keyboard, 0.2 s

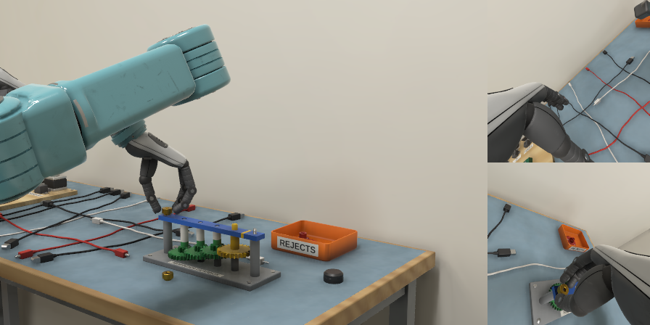R -139 278 1136, 0 100 1, 99 0 10, 19, tips 15 29 124, 24 63 125, 6 65 125. L -449 169 1287, 0 100 0, -62 0 -78, 96, tips 15 12 123, 21 -106 124, 4 -106 125. Base. Camera 375, 0 17 98, 100 1 0

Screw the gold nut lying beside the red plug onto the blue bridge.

R> q24 z2 thumb 0 -1 1 index 0 2 1 middle 0 1 2
